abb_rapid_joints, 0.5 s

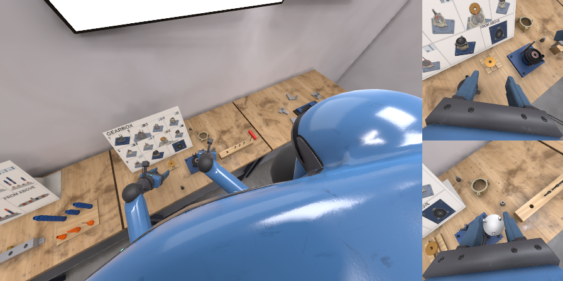R joints -24 -18 118 -32 -76 -125, 426 -187 125, 56 -32 -77, -49 -87 0, 46. L joints -6 -18 120 23 -69 144, 430 94 136, 49 -42 -77, -65 -76 0, 60. Torso joints 831. Base. Camera 90 -32 881, 45 -24 -86, -47 -88 0
T_ROB_R: MoveAbsJ [-24.3,-18.1,117.9,-32.3,-75.8,-125.1], vmax, fine, tool0;
T_ROB_R: g_MoveTo 45.9;
T_ROB_L: MoveAbsJ [-6.4,-17.8,119.5,23.1,-68.7,143.6], vmax, fine, tool0;
T_ROB_L: g_MoveTo 60.0;
Set_torso [830.9];
Set_base [0.0,0.0,0.0];

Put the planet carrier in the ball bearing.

T_ROB_R: MoveAbsJ [-35.8,-11.2,112.0,-35.7,-82.8,-116.1], vmax, fine, tool0;
T_ROB_R: g_MoveTo 35.9;
T_ROB_L: MoveAbsJ [-6.5,-17.9,119.6,23.0,-68.7,143.6], vmax, fine, tool0;
Set_base [0.0,-0.1,0.0];
